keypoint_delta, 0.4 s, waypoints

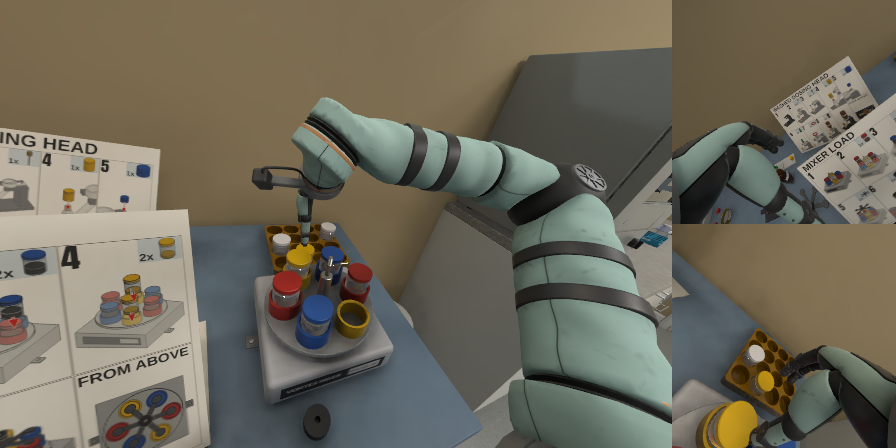R -17 222 362, 3 100 1, -15 0 99, 64, tips 13 0 105, 18 77 106, 3 77 106. L -389 -39 -17, 0 100 0, 60 0 -80, 81, tips 13 10 103, 18 -89 104, 3 -90 105. Base. Head -38 15. Camera 415, 10 49 87, 98 -19 0

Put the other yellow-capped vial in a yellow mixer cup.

R503510537474500505524499496t500501500i500500500m500500500 L500500500
